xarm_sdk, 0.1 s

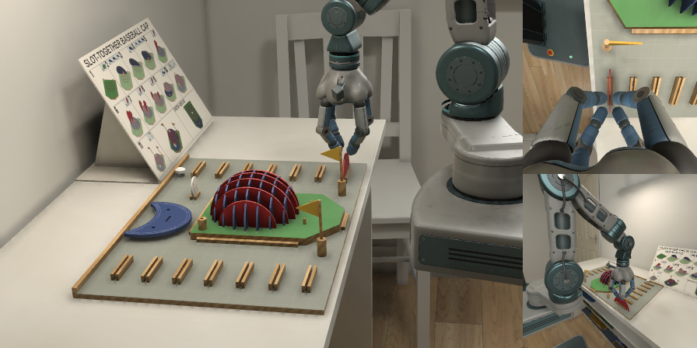R 380 -160 840, 0 0 -100, 83 -55 0, 20, tips 0 -19 157, 19 0 157, 0 20 157, -19 0 158. Base. Camera -162 1407 1426, 39 -84 -36, -91 -41 -5
arm.set_servo_cartesian([380.2, -160.0, 840.4, 180.0, -0.1, 56.4])
arm.set_gripper_position(105)
arm.move_thumb(0.0, -19.3, 157.4)
arm.move_index(19.4, 0.0, 157.4)
arm.move_middle(0.0, 19.7, 157.5)
arm.move_ring(-19.2, 0.0, 157.5)
base.move(0.0, 0.0, 0.0)

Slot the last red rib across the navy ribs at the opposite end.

arm.set_servo_cartesian([380.2, -160.0, 832.3, 180.0, -0.1, 56.5])
arm.set_gripper_position(107)
arm.move_thumb(0.0, -19.9, 157.8)
arm.move_index(19.6, 0.0, 157.9)
arm.move_middle(0.0, 19.8, 157.1)
arm.move_ring(-19.3, 0.0, 157.8)
